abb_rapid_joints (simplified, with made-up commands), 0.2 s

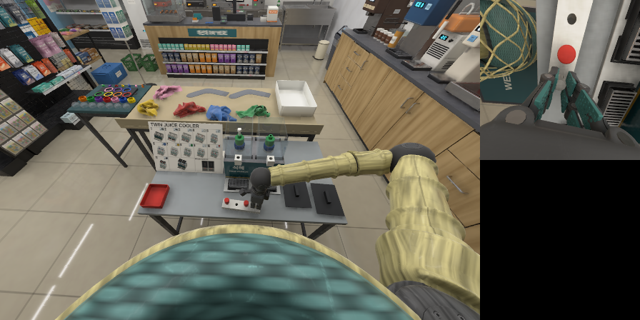R joints 77 41 72 131 -115 -77 17, 470 -71 63, 0 0 -100, 97 -22 0, 16. Torso joints 694. Base. Head 1 50. Camera 127 1 819, 64 2 -77, 3 -100 0
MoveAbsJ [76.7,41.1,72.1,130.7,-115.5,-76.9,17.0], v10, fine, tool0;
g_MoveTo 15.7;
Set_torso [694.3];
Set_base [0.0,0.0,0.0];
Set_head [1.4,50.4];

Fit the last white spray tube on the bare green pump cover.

g_MoveTo 7.7;
